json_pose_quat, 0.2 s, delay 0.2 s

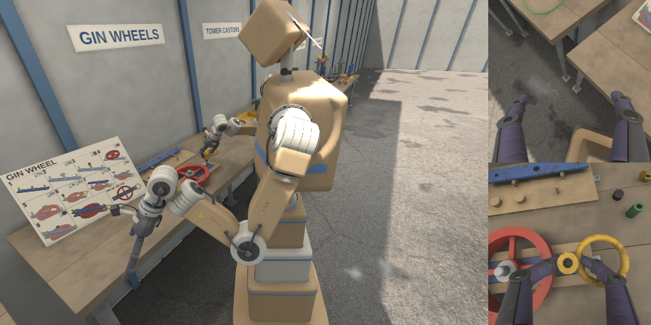R 385 -311 86, 45 -26 -86, -62 -78 -9, 26, tips 0 -20 145, 0 22 146. L 462 374 163, 51 19 -84, 34 -94 0, 126, tips 0 75 146, 0 -74 147. Base. Camera 120 779 678, 5 -86 -51, -100 -3 -4
{"right": {"position": [0.385, -0.311, 0.086], "rotation": [0.046, 0.906, -0.327, 0.265], "gripper": 0.026, "thumb": [0.000, -0.020, 0.145], "index": [0.000, 0.022, 0.146]}, "left": {"position": [0.462, 0.374, 0.163], "rotation": [0.051, -0.945, -0.165, -0.278], "gripper": 0.126, "thumb": [0.000, 0.075, 0.146], "index": [0.000, -0.074, 0.147]}, "base": [0.000, 0.000, 0.000]}

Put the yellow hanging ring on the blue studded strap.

{"right": {"position": [0.383, -0.311, 0.081], "rotation": [0.048, 0.907, -0.326, 0.264], "gripper": 0.011, "thumb": [0.000, 0.006, 0.133], "index": [0.000, -0.020, 0.122]}}
